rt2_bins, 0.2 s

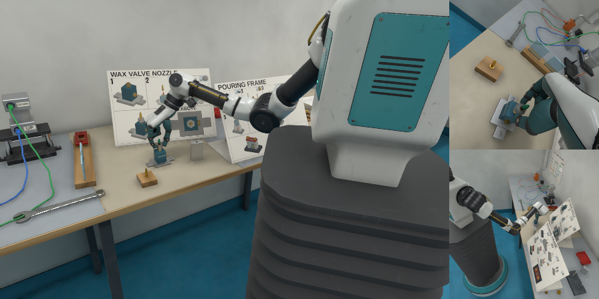R 534 -327 897, -1 0 -100, 73 68 0, 11, tips 15 29 124, 15 65 126, 7 45 63, -10 43 56, -22 42 50. Base. Camera 130 533 1382, 17 -87 -47, -97 -22 5

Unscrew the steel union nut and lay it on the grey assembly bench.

0 128 128 128 128 129 49 212 128 126 128 129 130 128 128 126 134 128 126 133 129 126 132 128 128 128
